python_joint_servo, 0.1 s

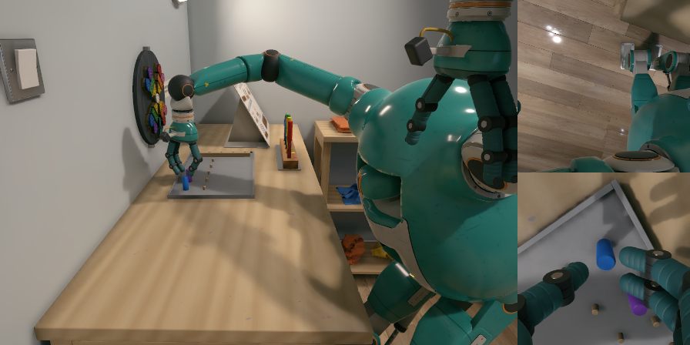R joints -51 133 75 84 -73 79 -111, 538 -383 73, 2 -4 -100, 73 -68 4, 23, tips 0 -20 146, 12 20 147, -12 20 146. L joints 169 106 -82 131 -35 115 -17, 242 285 310, 0 0 -100, 0 -100 0, 126, tips 0 75 145, 12 -74 147, -12 -74 147. Torso joints 363. Base. Camera 580 645 441, -23 -91 -35, -97 25 0
right.servo_j([-0.892, 2.326, 1.311, 1.468, -1.280, 1.378, -1.933])
right.gripper.move(0.023)
right.move_thumb(0.000, -0.020, 0.146)
right.move_index(0.012, 0.020, 0.147)
right.move_middle(-0.012, 0.020, 0.146)
left.servo_j([2.953, 1.843, -1.428, 2.284, -0.607, 2.014, -0.302])
left.gripper.move(0.126)
left.move_thumb(0.000, 0.075, 0.145)
left.move_index(0.012, -0.074, 0.147)
left.move_middle(-0.012, -0.074, 0.147)
torso.move(0.363)
base.move(0.000, 0.000, 0.000)

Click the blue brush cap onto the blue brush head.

right.servo_j([-0.892, 2.326, 1.310, 1.468, -1.281, 1.375, -1.931])
right.gripper.move(0.029)
right.move_thumb(0.000, -0.023, 0.146)
right.move_index(0.012, 0.023, 0.147)
right.move_middle(-0.012, 0.023, 0.146)
